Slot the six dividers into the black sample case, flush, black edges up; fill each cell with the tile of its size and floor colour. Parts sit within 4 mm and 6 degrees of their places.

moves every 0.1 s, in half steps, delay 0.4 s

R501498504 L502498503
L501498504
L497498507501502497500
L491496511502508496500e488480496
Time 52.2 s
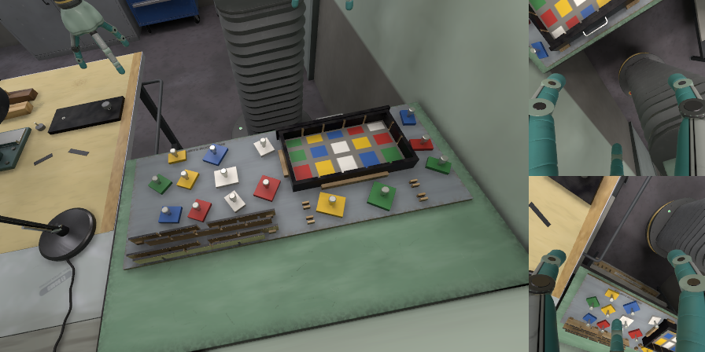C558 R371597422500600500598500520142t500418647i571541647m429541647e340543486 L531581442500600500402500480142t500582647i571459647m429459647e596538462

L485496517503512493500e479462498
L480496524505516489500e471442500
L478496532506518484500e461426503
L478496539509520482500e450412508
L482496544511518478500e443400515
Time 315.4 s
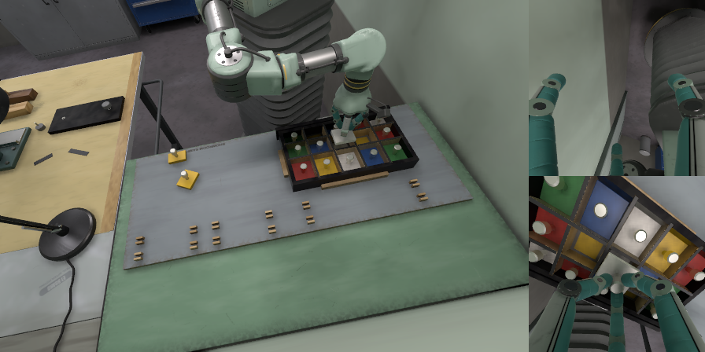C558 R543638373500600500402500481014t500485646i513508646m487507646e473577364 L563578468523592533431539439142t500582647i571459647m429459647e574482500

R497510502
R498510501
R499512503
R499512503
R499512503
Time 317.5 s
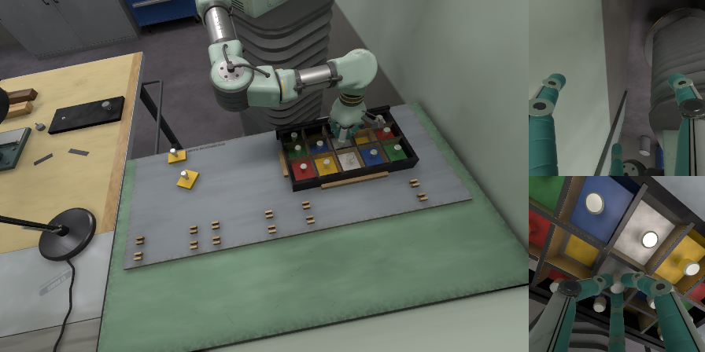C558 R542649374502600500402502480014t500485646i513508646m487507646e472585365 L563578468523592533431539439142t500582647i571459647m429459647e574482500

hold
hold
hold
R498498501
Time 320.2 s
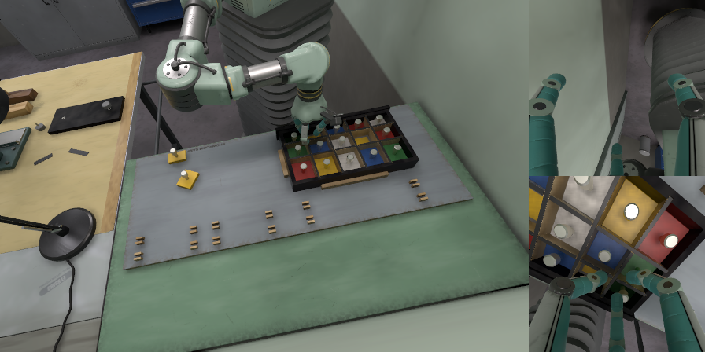C558 R510642373502600499402502480031t500477647i520512647m480512646e439579363 L563578468523592533431539439142t500582647i571459647m429459647e574482500

R359496503
R359496503
R359496503
R359496503
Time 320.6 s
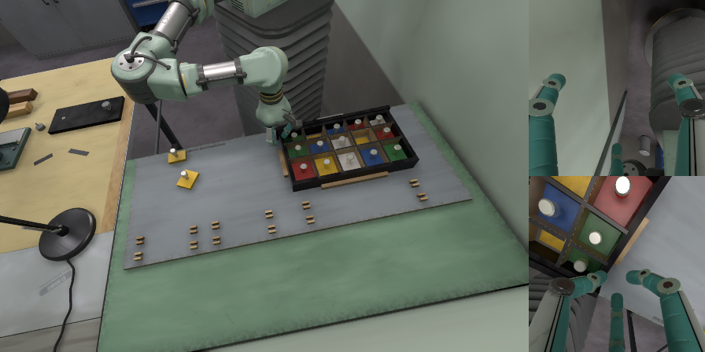C558 R486642374502600499402502479031t500477647i520512647m480512646e415576371 L563578468523592533431539439142t500582647i571459647m429459647e574482500

R359496503499500503500
R359496503
R359498503
R359498503501500502500
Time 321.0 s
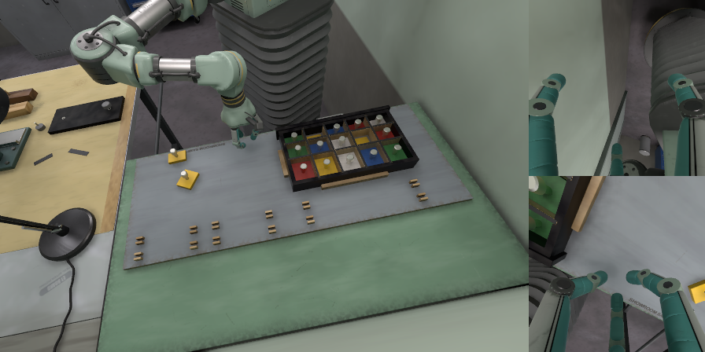C558 R462642374502600500402502479031t500477647i520512647m480512646e393569385 L563578468523592533431539439142t500582647i571459647m429459647e574482500

R357496504
R359496503
R360498502e458462594
R373504502
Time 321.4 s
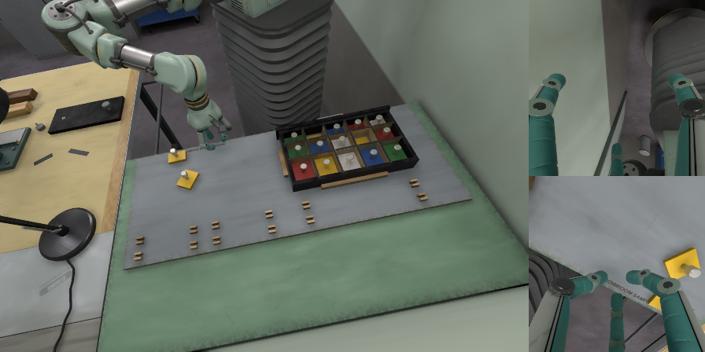C558 R438642374501600500402501479031t500477647i520512647m480512646e378560403 L563578468523592533431539439142t500582647i571459647m429459647e574482500

R397510503
R429514503
R460510501
R482504502
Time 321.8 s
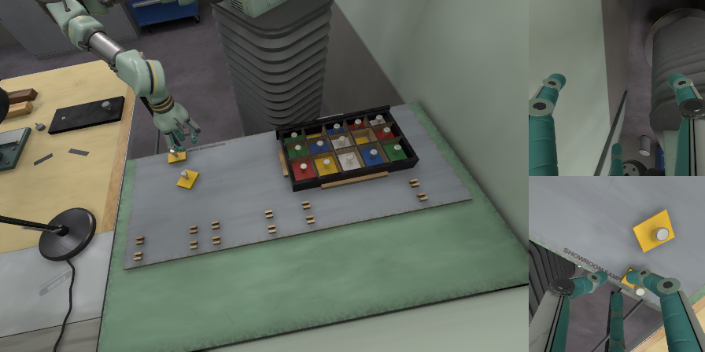C558 R415643374501600500402501479031t500477647i520512647m480512646e370553419 L563578468523592533431539439142t500582647i571459647m429459647e574482500

hold
hold
hold
hold
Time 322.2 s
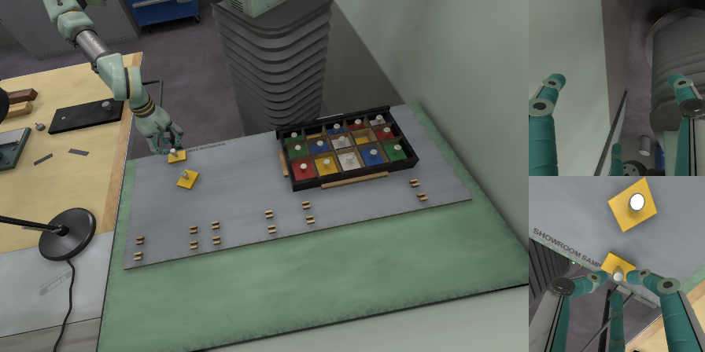C558 R406645374501600500402501479031t500477647i520512647m480512646e369551424 L563578468523592533431539439142t500582647i571459647m429459647e574482500

hold
R502496503
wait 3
R499512503
R499524503
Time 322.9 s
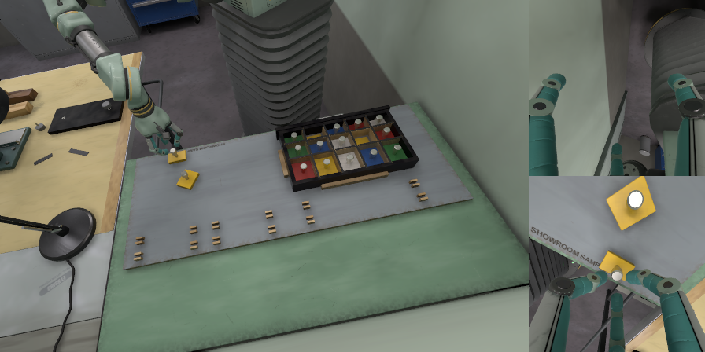C558 R406645375500600500402500479031t500477647i520512647m480512646e369551424 L563578468523592533431539439142t500582647i571459647m429459647e574482500

R499532503
R501530502498500501500t500505500i496498500m503498500
R501524502
R501514502t500505500i496498500m503498501
R499506503t500505500i496498500m503498500
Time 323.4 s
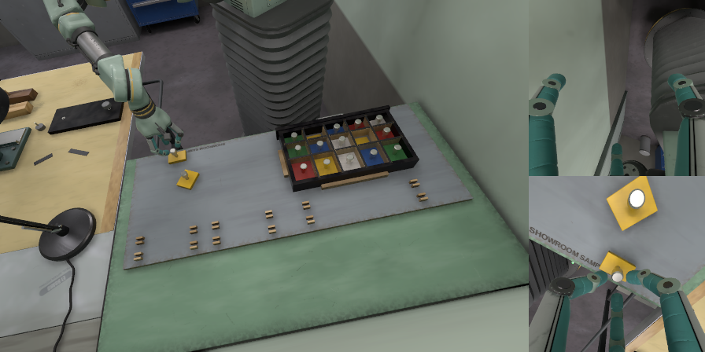C558 R406647375500600500402500479031t500477647i520512647m480512646e369552422 L563578468523592533431539439142t500582647i571459647m429459647e574482500

Rt500505500i496498500m504498500
Rt500505500i496497500m505497500
Rt500500499i500499500
Rt500504498i496497498m503498498
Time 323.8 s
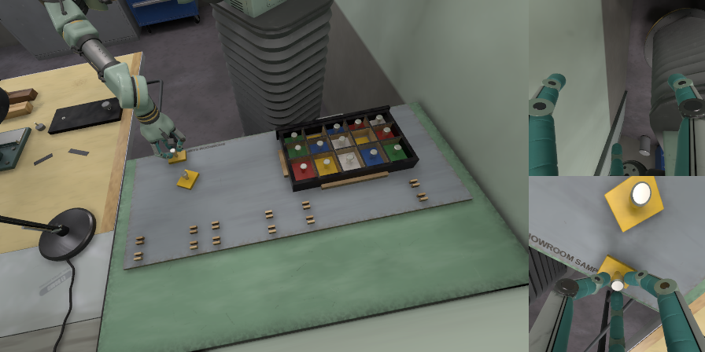C558 R406652374500600500402500479022t500482647i517510647m483510647e370553421 L563578468523592533431539439142t500582647i571459647m429459647e574482500

R499494503t500509495i489494494m509495494
R501474502t500511495i487493493m511494493e497498509
R504446502e493490522
R519420504t500509496
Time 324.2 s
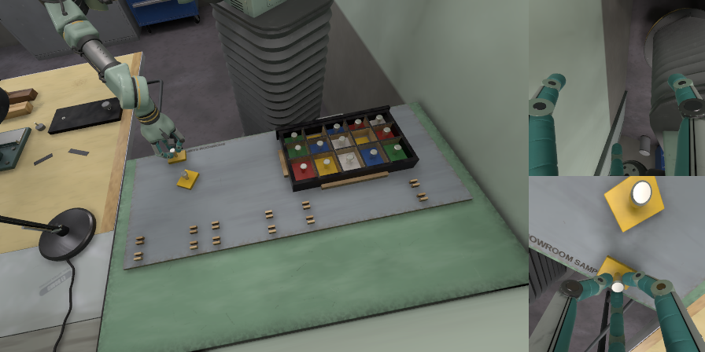C558 R406652375500600500402500479017t500484647i515508647m485508647e370553421 L563578468523592533431539439142t500582647i571459647m429459647e574482500

R542408508
R578426512
R611454513
R633480513500502500500t500510496i487492493m512493494
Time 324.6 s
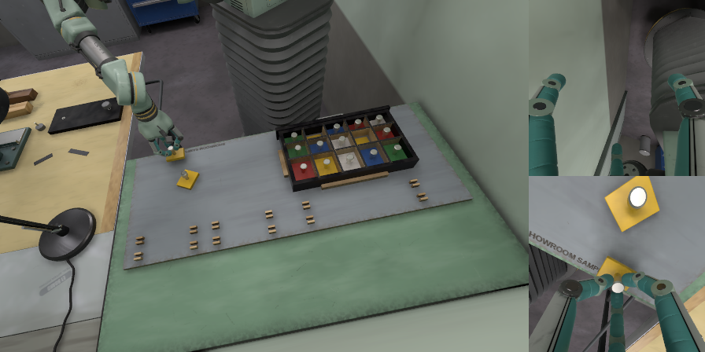C558 R407645374500600500402500479015t500486646i514508647m486508646e369552424 L563578468523592533431539439142t500582647i571459647m429459647e574482500

R640492513
R644498515
R643498518t500510495
R643498518
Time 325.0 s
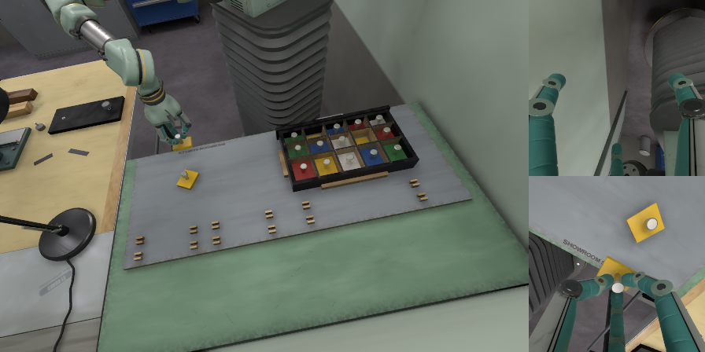C558 R422636376500600500402499480015t500486646i514508646m486508646e371552417 L563578468523592533431539439142t500582647i571459647m429459647e574482500

R643496518502502499500
R644496515
R644496515e625562389
R644498515
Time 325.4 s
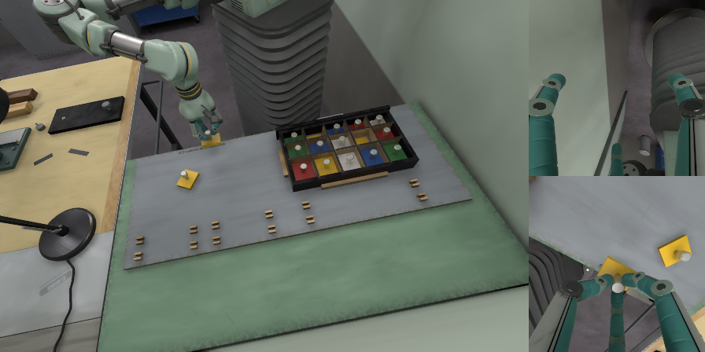C558 R446636378499600500402499481015t500486646i514508646m486509646e381561398 L563578468523592533431539439142t500582647i571459647m429459647e574482500

R644496515
R643496518
R643496518
R643498518499502498500
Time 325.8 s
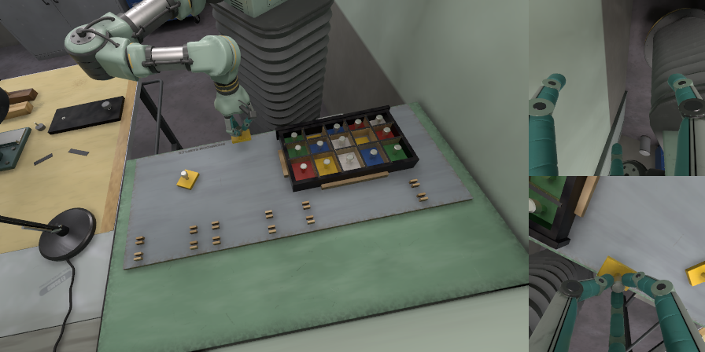C558 R471636379500600501402500481015t500487646i514508646m486509646e401572379 L563578468523592533431539439142t500582647i571459647m429459647e574482500

R642498516
R639498516
R632498516
R611502513
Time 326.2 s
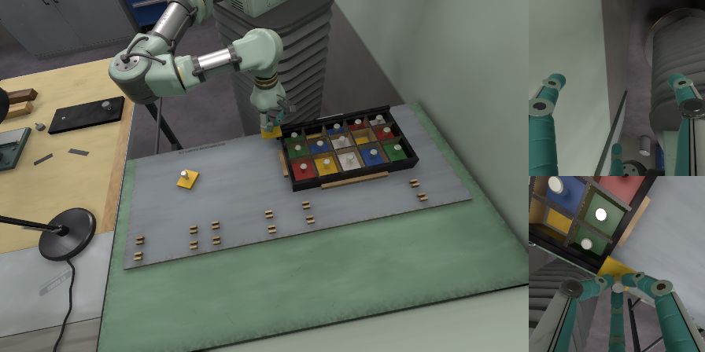C558 R495636381500600500402500481015t500486646i514508646m486509646e426579367 L563578468523592533431539439142t500582647i571459647m429459647e574482500

R583506511
R549506508
hold
hold
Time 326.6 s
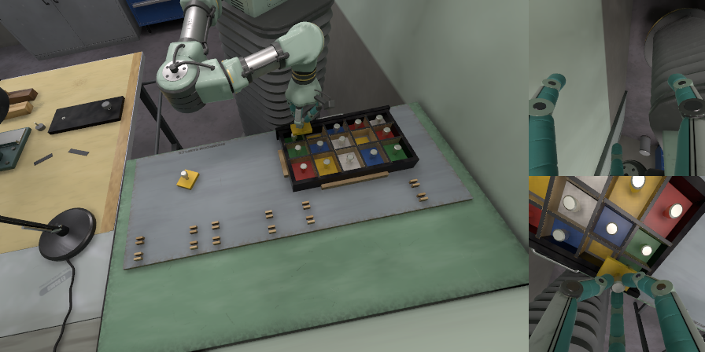C558 R517637383500600500402500482015t500486646i514508646m486509646e450582363 L563578468523592533431539439142t500582647i571459647m429459647e574482500

hold
R499496503500502500500
hold
hold
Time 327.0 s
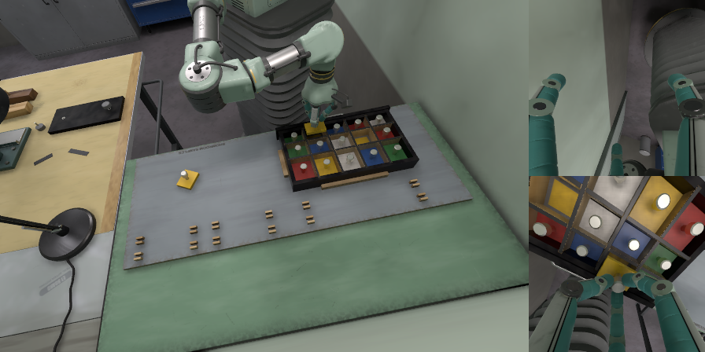C558 R523638384500600500402500482015t500486646i514508646m486509646e456582363 L563578468523592533431539439142t500582647i571459647m429459647e574482500

hold
R499500503497498499500
R501504502
R501508502498496497500
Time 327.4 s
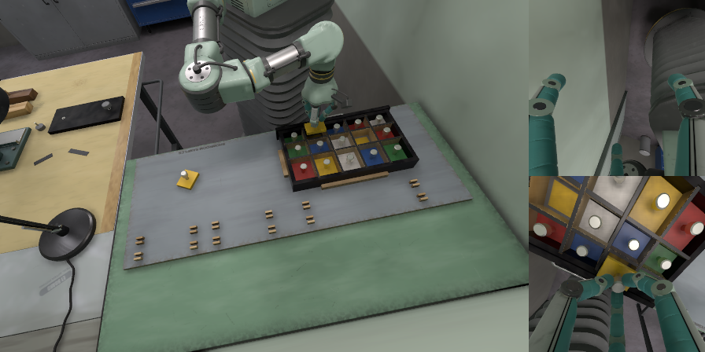C558 R523638384500600500401500483015t500486646i514508646m486509646e456582363 L563578468523592533431539439142t500582647i571459647m429459647e574482500

R501512502
R499512503
R499512503
R499512503
R499512503
